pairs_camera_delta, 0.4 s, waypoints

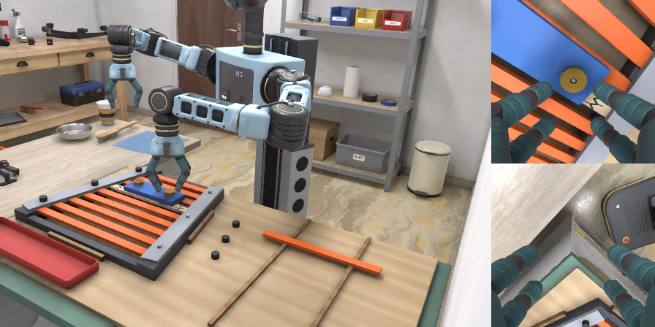R -406 -205 1486, -4 93 38, 97 -6 25, 60, tips 19 -38 131, 19 38 131, -19 37 131, -19 -38 131. L -199 54 1148, -3 96 29, 99 -1 10, 35, tips 19 25 131, 19 -26 131, -19 -25 131, -19 25 131. Base. Camera 587, 4 -92 -38

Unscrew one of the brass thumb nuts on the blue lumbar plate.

R: position x=+0 y=+0 z=+0 thumb thumb_x=+0 thumb_y=+0 thumb_z=+0 index index_x=+0 index_y=+0 index_z=+1 middle middle_x=+0 middle_y=+0 middle_z=+0 ring ring_x=+0 ring_y=+0 ring_z=+0 | L: position x=+0 y=+21 z=+7 rotation rx=-0.3 ry=-0.1 rz=+0.2 grip=+1 thumb thumb_x=+0 thumb_y=+0 thumb_z=+0 index index_x=+0 index_y=+0 index_z=+0 middle middle_x=+0 middle_y=+0 middle_z=+0 ring ring_x=+0 ring_y=+0 ring_z=+0 | base forward=+0 left=+0 turn_left=+0.0
